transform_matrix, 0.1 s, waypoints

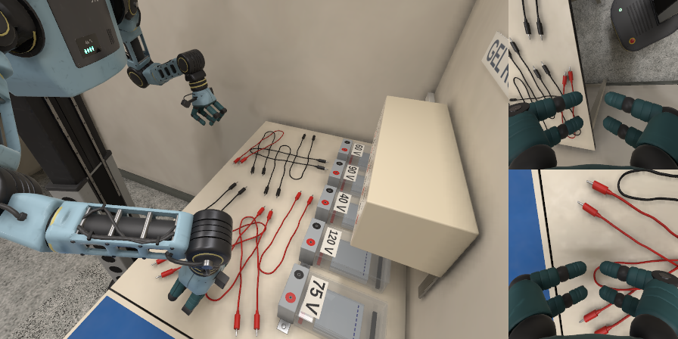R 405 -386 51, -26 14 -95, 46 89 0, 14, tips 19 -15 109, 19 15 109, -19 15 109, -19 -15 109. L 332 164 131, 22 -10 -97, -84 48 -24, 24, tips 19 20 109, 19 -20 109, -19 -20 109, -19 21 109. Base. Camera 551 -643 580, -7 78 -63, 100 7 -2
right matrix: -0.849 0.457 -0.265 0.405 0.436 0.889 0.138 -0.386 0.299 0.002 -0.954 0.051; gripper: 0.014; thumb: 0.019 -0.015 0.109; index: 0.019 0.015 0.109; middle: -0.019 0.015 0.109; ring: -0.019 -0.015 0.109
left matrix: -0.491 -0.844 0.217 0.332 -0.871 0.481 -0.101 0.164 -0.019 -0.238 -0.971 0.131; gripper: 0.024; thumb: 0.019 0.020 0.109; index: 0.019 -0.020 0.109; middle: -0.019 -0.020 0.109; ring: -0.019 0.021 0.109
base: 0.000 0.000 0.000

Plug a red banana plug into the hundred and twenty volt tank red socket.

right matrix: -0.847 0.458 -0.268 0.404 0.436 0.889 0.141 -0.384 0.303 0.003 -0.953 0.034; gripper: 0.015; index: 0.019 0.016 0.109; middle: -0.019 0.016 0.109; ring: -0.019 -0.016 0.109
left matrix: -0.501 -0.838 0.215 0.332 -0.865 0.493 -0.094 0.163 -0.028 -0.233 -0.972 0.131; ring: -0.019 0.020 0.109
